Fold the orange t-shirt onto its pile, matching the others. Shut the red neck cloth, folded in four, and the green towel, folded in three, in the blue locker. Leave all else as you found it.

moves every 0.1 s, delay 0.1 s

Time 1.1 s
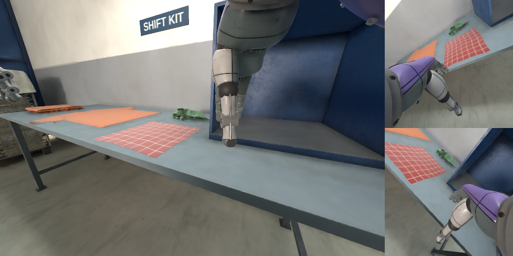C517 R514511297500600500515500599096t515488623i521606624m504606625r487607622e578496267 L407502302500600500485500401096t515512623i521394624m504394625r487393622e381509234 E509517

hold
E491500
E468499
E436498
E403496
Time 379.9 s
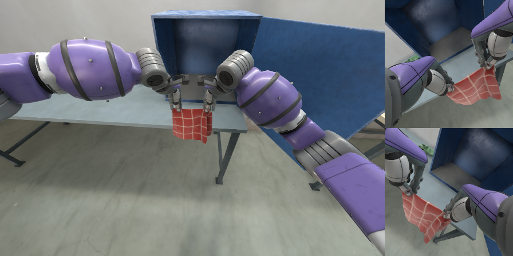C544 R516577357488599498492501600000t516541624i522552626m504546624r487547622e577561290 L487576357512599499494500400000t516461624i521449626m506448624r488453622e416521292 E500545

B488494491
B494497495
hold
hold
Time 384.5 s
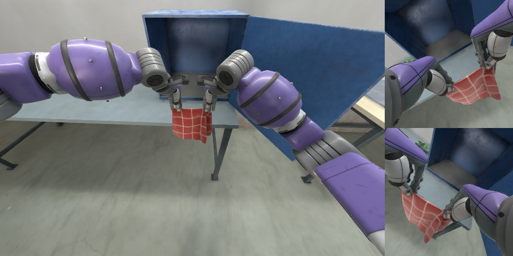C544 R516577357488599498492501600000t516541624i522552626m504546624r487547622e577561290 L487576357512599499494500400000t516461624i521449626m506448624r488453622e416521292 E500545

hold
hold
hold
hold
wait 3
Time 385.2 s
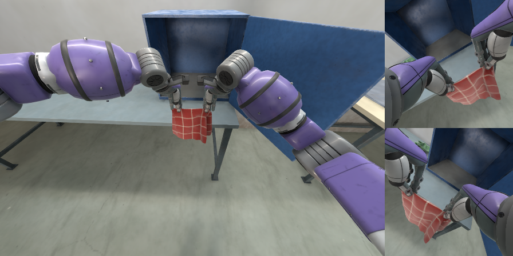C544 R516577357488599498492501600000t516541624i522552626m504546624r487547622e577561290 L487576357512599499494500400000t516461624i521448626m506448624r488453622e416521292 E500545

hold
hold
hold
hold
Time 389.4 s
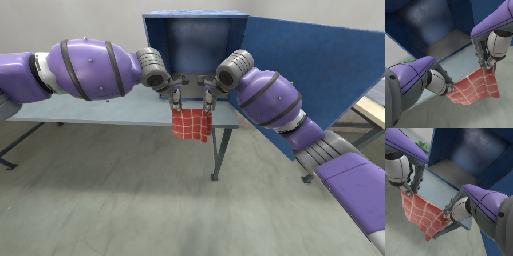C544 R516577357488599498492501600000t516541624i522552626m504546624r487547622e577561290 L487576357512599499494500400000t516461624i521448626m506448624r488453622e416521292 E500545

hold
hold
hold
hold
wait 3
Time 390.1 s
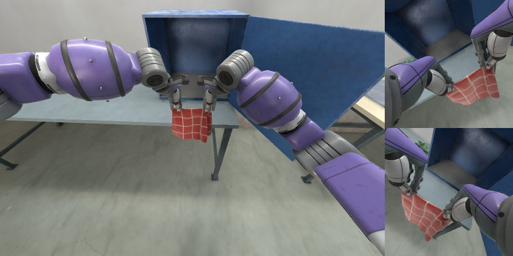C544 R516577357488599498492501600000t516541624i522552626m504546624r487547622e577561290 L487576357512599499494500400000t516461624i521448626m506448624r488453622e416521292 E500545

hold
hold
hold
hold
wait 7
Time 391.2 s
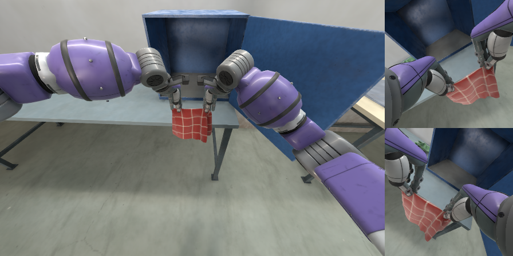C544 R516577357488599498492501600000t516541624i522552626m504546624r487547622e577561290 L487576357512599499494500400000t516461624i521448626m506448624r488453622e416521292 E500545

hold
hold
hold
hold
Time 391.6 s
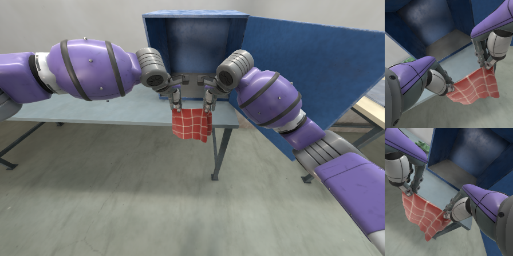C544 R516577357488599498492501600000t516541624i522552626m504546624r487547622e577561290 L487576357512599499494500400000t516461624i521448626m506448624r488453622e416521292 E500545

hold
hold
hold
hold
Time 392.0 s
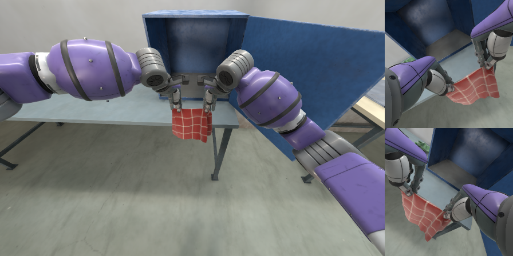C544 R516577357488599498492501600000t516541624i522552626m504546624r487547622e577561290 L487576357512599499494500400000t516461624i521448626m506448624r488453622e416521292 E500545

hold
hold
hold
hold
hold
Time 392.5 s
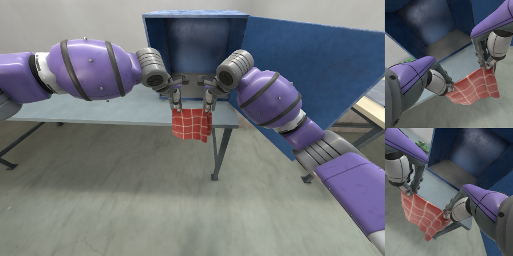C544 R516577357488599498492501600000t516541624i522552626m504546624r487547622e577561290 L487576357512599499494500400000t516461624i521448626m506448624r488453622e416521292 E500545

hold
hold
hold
hold
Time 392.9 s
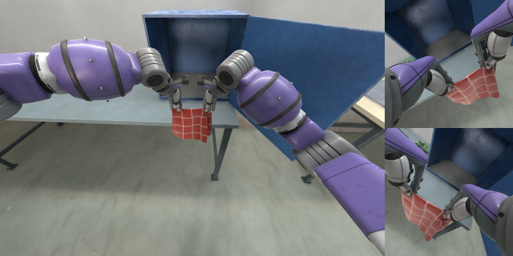C544 R516577357488599498492501600000t516541624i522552626m504546624r487547622e577561290 L487576357512599499494500400000t516461624i521448626m506448624r488453622e416521292 E500545

hold
hold
hold
hold
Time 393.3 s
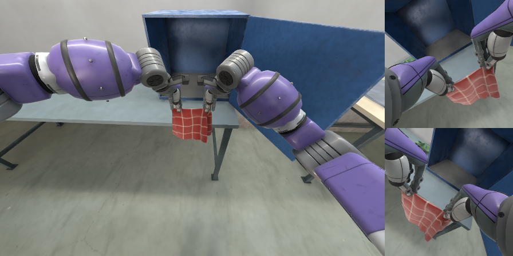C544 R516577357488599498492501600000t516541624i522552626m504546624r487547622e577561290 L487576357512599499494500400000t516461624i521448626m506448624r488453622e416521292 E500545

hold
hold
hold
hold
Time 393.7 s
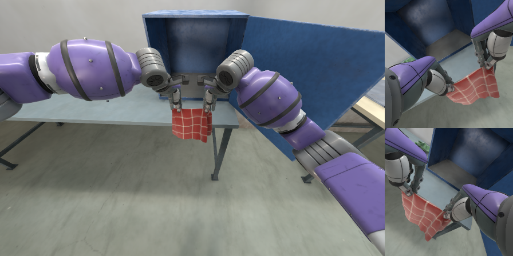C544 R516577357488599498492501600000t516541624i522552626m504546624r487547622e577561290 L487576357512599499494500400000t516461624i521448626m506448624r488453622e416521292 E500545

hold
hold
hold
hold
